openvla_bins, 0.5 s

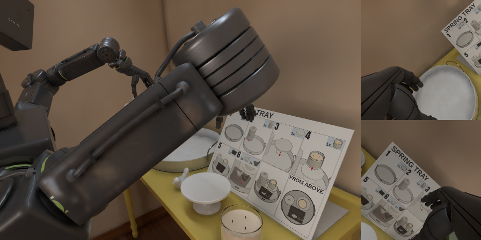R 145 2 668, 10 94 32, 86 -24 46, 81, tips 13 -10 103, 18 89 104, 3 90 105, -11 90 102, -24 88 86. L -138 -101 917, 12 93 34, -81 29 -50, 59, tips 13 -3 105, 18 -74 106, 3 -75 105, -10 -76 102, -23 -78 91. Base. Camera 517, -10 -94 -32

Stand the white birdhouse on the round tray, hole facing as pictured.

128 128 128 128 128 128 255 128 128 128 128 128 128 128 128 128 128 128 128 128 128 128 100 116 213 138 97 106 74 128 117 127 128 136 128 128 135 128 128 135 128 128 136 128 128 128 128
